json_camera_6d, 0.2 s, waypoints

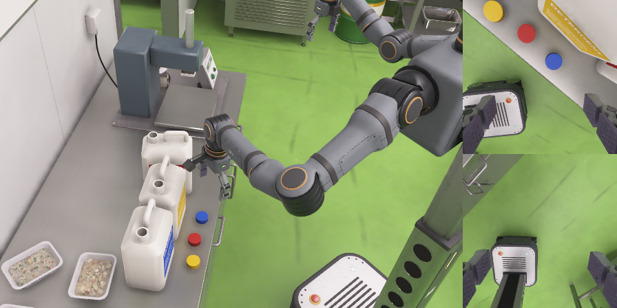R 326 -433 1806, -6 72 70, 77 -41 49, 106. L -55 95 1450, -10 71 69, -56 -61 55, 97. Camera 1269, 6 -72 -70
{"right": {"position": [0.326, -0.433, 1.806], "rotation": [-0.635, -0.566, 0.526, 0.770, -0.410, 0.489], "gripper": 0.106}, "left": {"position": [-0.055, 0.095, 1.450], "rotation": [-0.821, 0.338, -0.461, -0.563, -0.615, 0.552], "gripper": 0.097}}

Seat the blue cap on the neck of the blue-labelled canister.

{"right": {"position": [0.325, -0.433, 1.806], "rotation": [-0.635, -0.566, 0.526, 0.770, -0.409, 0.489], "gripper": 0.106}, "left": {"position": [-0.068, 0.120, 1.498], "rotation": [-0.810, 0.276, -0.517, -0.561, -0.619, 0.549], "gripper": 0.061}}
